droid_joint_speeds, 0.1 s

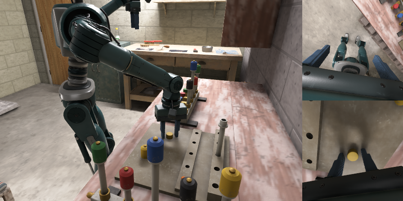R joints 70 88 -101 104 -99 61 -68, 328 -476 25, 0 0 -100, -100 7 0, 42. L joints 121 28 -82 115 -56 98 -88, 301 59 389, 0 0 -100, 0 -100 0, 110. Torso joints 483. Base. Camera 96 -1094 458, 23 89 -40, 97 -25 0

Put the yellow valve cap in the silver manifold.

[-0.01, 0.02, -0.01, 0.03, -0.02, -0.01, 0.02, 0.98, 0.00, 0.00, 0.00, 0.00, 0.00, 0.00, 0.00, 0.00, 0.000, 0.000, 0.000, 0.00]
